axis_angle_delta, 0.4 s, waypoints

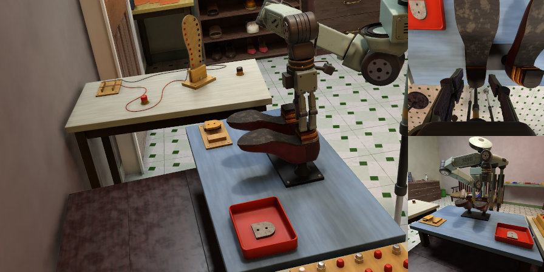R 468 269 179, 0 0 -100, 33 -94 0, 53. Base. Camera 474 1364 757, 21 -85 -48, -98 -16 -13

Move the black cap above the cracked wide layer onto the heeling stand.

position: 0.1 -0.1 -0.9
base: 0.0 0.0 0.0
